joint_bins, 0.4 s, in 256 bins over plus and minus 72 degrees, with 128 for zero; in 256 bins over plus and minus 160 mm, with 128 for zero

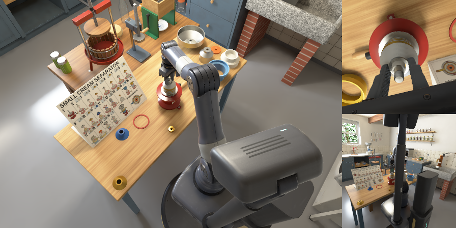R joints 28 41 67 0 71 -28, 527 -247 190, 0 1 -100, 1 100 1, 33. Torso joints 481. Base. Camera 17 348 1155, 33 -39 -86, -76 -65 1

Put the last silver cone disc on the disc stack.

128 129 129 128 126 128 106 128 128 128 128
